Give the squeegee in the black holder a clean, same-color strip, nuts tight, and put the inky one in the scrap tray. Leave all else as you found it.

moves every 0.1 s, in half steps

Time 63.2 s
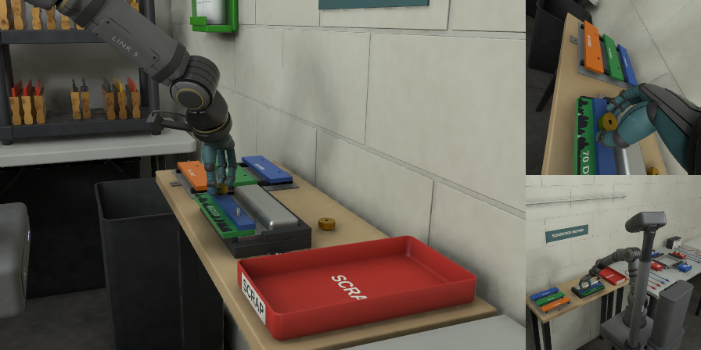C515 R480568479499600499545501589034t513516604i521562605m505562605e413479429

R501500496501622498500
R503498497501598498500
R504496500501578498500
R504496501501568498500
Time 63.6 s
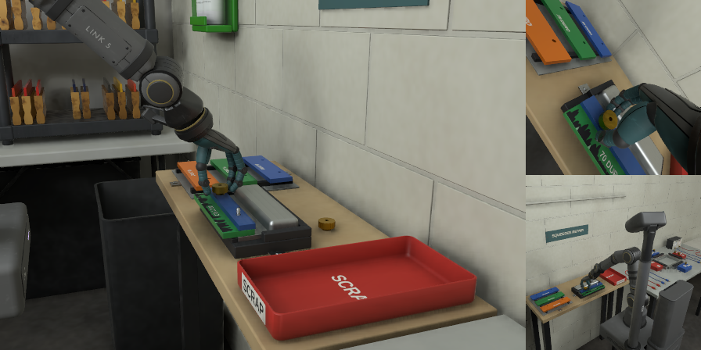C515 R480568479499600499585501552034t513516604i521562605m505562605e403475437

R501496503501566498500
R501496503501568498500e469502556
R502496501501570498500
R504498500501574498500
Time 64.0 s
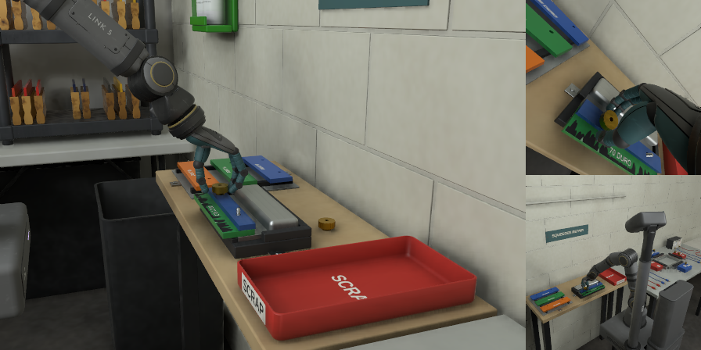C515 R479569479498600500599502517034t513516604i521562605m505562605e397475446

R506496500499580497500
R506496500499600497500
R505496498499622497500
R504496500499640497500
